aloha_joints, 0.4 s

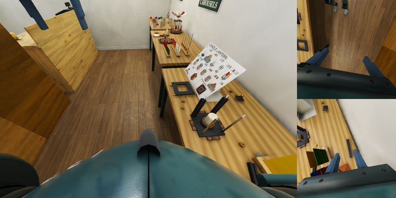R joints 88 125 -79 61 -69 84 -58, 102 -781 289, 49 -5 -87, -9 -100 0, 43. L joints 147 34 -128 77 -47 101 -148, 462 250 493, 0 0 -100, 0 100 0, 110. Torso joints 500. Base. Head 0 49. Camera 108 0 565, 66 0 -75, 0 -100 0
[2.563, 0.599, -2.230, 1.348, -0.823, 1.761, -2.592, 1.00, 1.541, 2.176, -1.371, 1.057, -1.203, 1.459, -1.020, 0.39, 0.500, 0.000, 0.000, 0.000, 0.001, 0.848]

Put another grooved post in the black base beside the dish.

[2.560, 0.601, -2.226, 1.350, -0.827, 1.761, -2.589, 1.00, 1.783, 2.191, -1.721, 1.040, -1.223, 1.280, -1.128, 0.39, 0.501, 0.000, 0.000, 0.000, 0.001, 0.847]
